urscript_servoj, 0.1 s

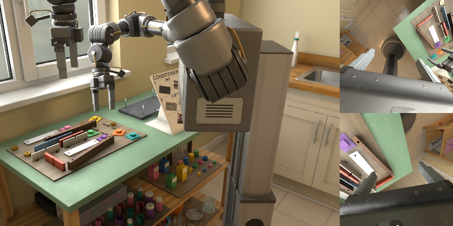R joints 90 56 -94 123 -67 11 118, 417 -249 220, -9 39 -92, -63 69 35, 110. L joints 150 -3 -135 104 -29 49 -161, 456 35 452, 0 0 -100, 0 -100 0, 110. Torso joints 870. Base. Camera 195 936 693, -3 -92 -38, -100 2 2
servoj([1.5639, 0.9741, -1.6437, 2.1404, -1.1684, 0.1932, 2.0522]) # right
rq_move(0) # right
servoj([2.6236, -0.0519, -2.3485, 1.8115, -0.5103, 0.8518, -2.8021]) # left
rq_move(0) # left
set_torso([0.870])
set_base([0.000, 0.000, 0.0000])

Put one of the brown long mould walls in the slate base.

servoj([1.6889, 0.8831, -1.7822, 2.1408, -1.1775, 0.1620, 2.0047]) # right
servoj([2.6229, -0.0516, -2.3477, 1.8131, -0.5099, 0.8498, -2.8007]) # left
set_base([0.000, 0.000, 0.0005])
